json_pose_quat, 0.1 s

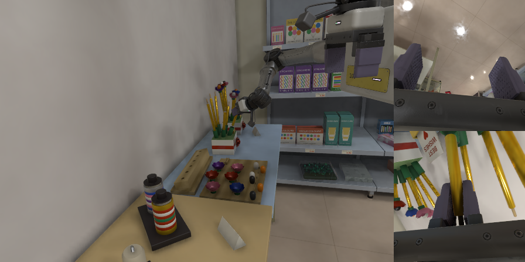R 459 -427 208, 60 -64 -48, 79 58 22, 13. L 342 327 466, 0 0 -100, 0 -100 0, 94. Base. Camera 644 832 525, 2 -95 -30, -100 1 -9
{"right": {"position": [0.459, -0.427, 0.208], "rotation": [0.492, 0.438, 0.739, -0.141], "gripper": 0.013}, "left": {"position": [0.342, 0.327, 0.466], "rotation": [0.000, 1.000, 0.000, 0.000], "gripper": 0.094}, "base": [0.000, 0.000, 0.000]}

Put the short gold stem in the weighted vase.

{"right": {"position": [0.460, -0.427, 0.206], "gripper": 0.011}}
